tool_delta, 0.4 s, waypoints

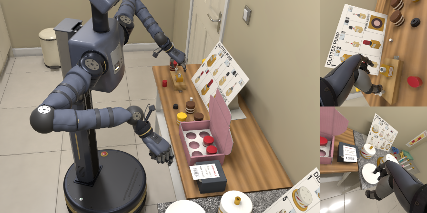R 42 986 904, 4 100 -3, 88 -5 -48, 38, tips 15 10 124, 14 83 125, 7 44 74, -10 40 66, -21 39 60. L 154 1072 1723, 18 94 29, -85 0 52, 44, tips 15 -6 124, 15 -87 126, 6 -43 74, -10 -40 66, -21 -39 60. Base. Camera 1187, 2 62 78, 100 -4 0

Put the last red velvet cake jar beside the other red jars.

R500500500500500500499t500500500i500500500m500500500r500500500l500500500 L381604550500500499500t500500500i500500500m500500500r500500500l500500499 B500500500
